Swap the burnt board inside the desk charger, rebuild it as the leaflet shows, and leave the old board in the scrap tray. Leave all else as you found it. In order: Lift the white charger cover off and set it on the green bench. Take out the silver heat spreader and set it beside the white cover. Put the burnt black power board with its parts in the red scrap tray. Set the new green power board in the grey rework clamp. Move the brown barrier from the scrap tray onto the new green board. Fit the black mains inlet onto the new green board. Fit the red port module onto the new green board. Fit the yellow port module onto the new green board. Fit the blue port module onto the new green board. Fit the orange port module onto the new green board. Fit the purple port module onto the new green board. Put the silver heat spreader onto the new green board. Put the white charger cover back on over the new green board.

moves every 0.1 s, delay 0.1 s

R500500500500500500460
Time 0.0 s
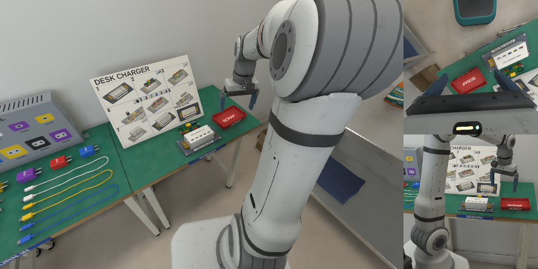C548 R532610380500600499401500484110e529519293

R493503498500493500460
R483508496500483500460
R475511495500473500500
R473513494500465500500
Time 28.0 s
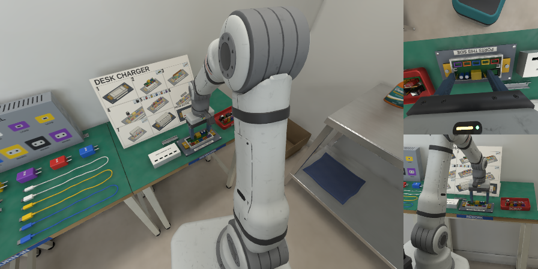C548 R495643377500600500416500446076e516525307

R500494500
hold
hold
R506490505500500500534
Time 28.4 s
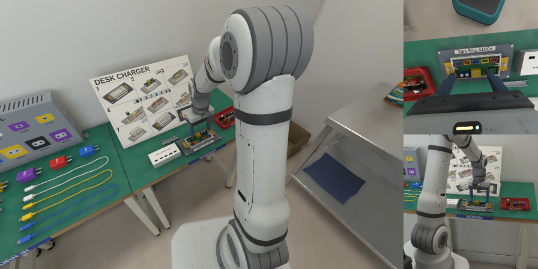C548 R495641377500600501416500446076e517524306

R515482511
R528484522500499500500
R537492530500498500500
R543497535
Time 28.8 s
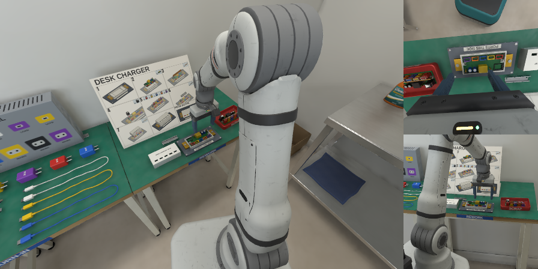C548 R501636382499600501416500446085e519524307

R544498535500498499500
R544498536500498499500
R543500535500498499500
R539503532
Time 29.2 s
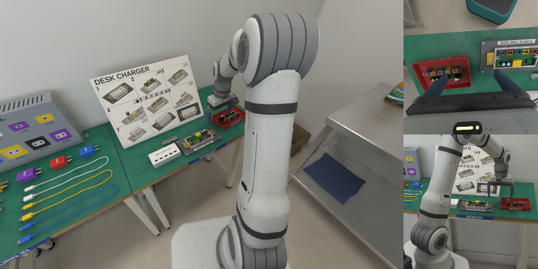C548 R520635397500600500418500443110e525528316

R532505526501499500500
R520508517
R510509507
R502507502
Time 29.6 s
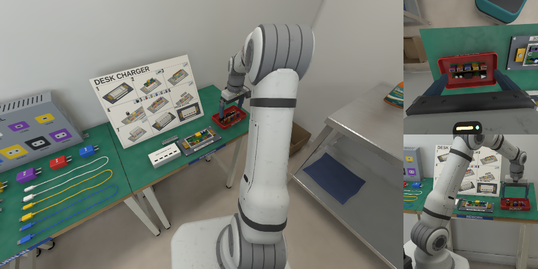C548 R533637407499600500419499442110e530533325

hold
hold
hold
R500500500
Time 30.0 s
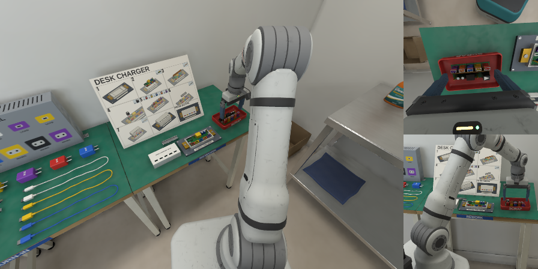C548 R534639408500600501419500442110e530534326

hold
R500502500
R500506500
R500510500
R500512500
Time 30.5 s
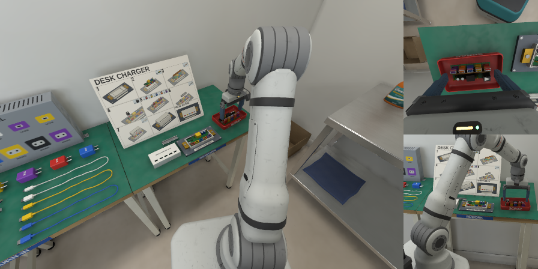C548 R534641408500600501419500442110e530535327

R500512500
R500510500
R500506500
hold
